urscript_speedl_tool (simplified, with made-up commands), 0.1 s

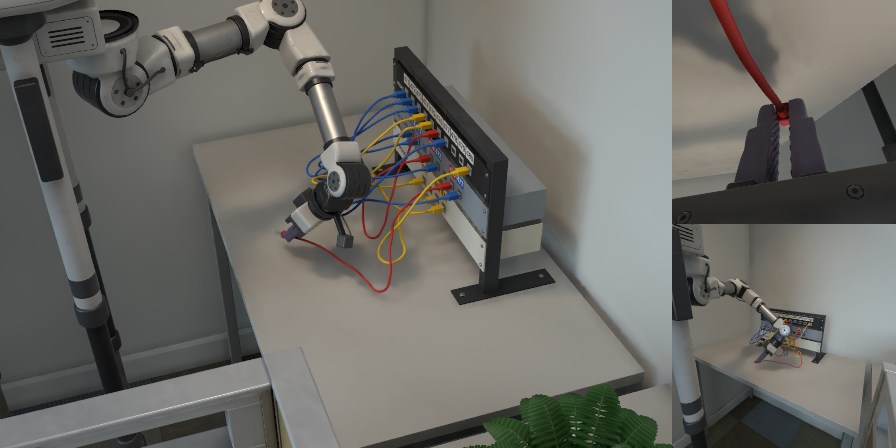R -131 1059 1451, -53 77 35, -60 -5 -80, 10. Base. Camera 1111, -2 58 81, 100 4 0

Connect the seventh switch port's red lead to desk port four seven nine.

speedl(in_tool([-0.095, 0.087, -0.021, -0.48, 0.33, -0.40]), a=5)
rq_move(255)
set_base([0.000, 0.000, 0.00])
